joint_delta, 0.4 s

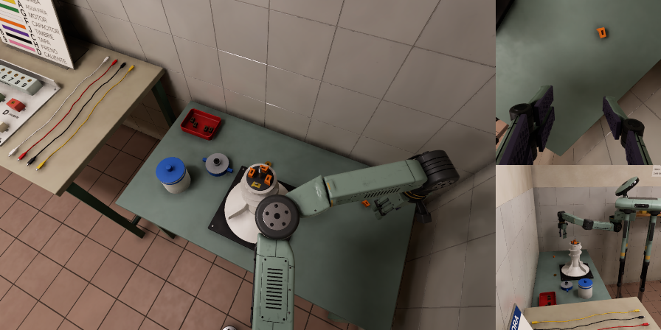R joints -58 101 84 84 79 97 85, 775 153 238, 0 -1 -100, 93 -36 0, 56. Torso joints 606. Base. Camera 295 160 1029, 25 40 -88, 82 -58 -3

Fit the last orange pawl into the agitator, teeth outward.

R542426550401573449904500 B500500500
